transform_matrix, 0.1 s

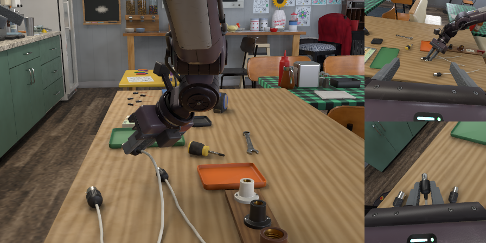R 579 -94 88, 4 75 -66, 97 -19 -16, 21. L 456 97 335, 59 -66 -47, -74 -67 0, 110. Camera -12 -623 357, 79 55 -27, 57 -82 -1
right matrix: 0.243 0.969 0.035 0.579 0.634 -0.186 0.750 -0.094 0.734 -0.160 -0.660 0.088; gripper: 0.021
left matrix: 0.309 -0.744 0.592 0.456 -0.348 -0.668 -0.658 0.097 0.885 -0.002 -0.466 0.335; gripper: 0.110

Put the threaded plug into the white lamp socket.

right matrix: 0.563 0.825 0.059 0.586 0.534 -0.417 0.735 -0.122 0.631 -0.382 -0.675 0.112; gripper: 0.014
left matrix: 0.309 -0.744 0.593 0.456 -0.349 -0.668 -0.657 0.097 0.885 -0.004 -0.466 0.335
